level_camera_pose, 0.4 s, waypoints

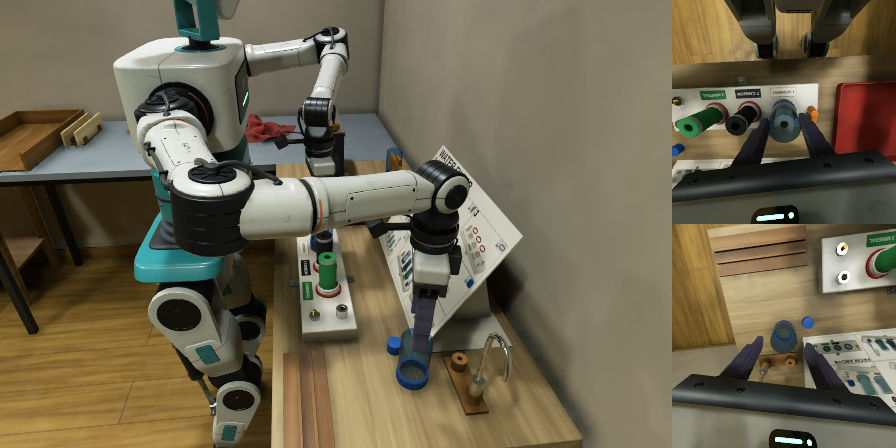R 142 517 521, 0 100 0, 15 0 99, 76. L -36 528 900, 0 100 0, -21 0 98, 55. Base. Camera 648, 0 52 85, 100 0 0
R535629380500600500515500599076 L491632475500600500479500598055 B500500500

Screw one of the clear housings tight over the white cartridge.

R536629380 L492632476500600500562500578048
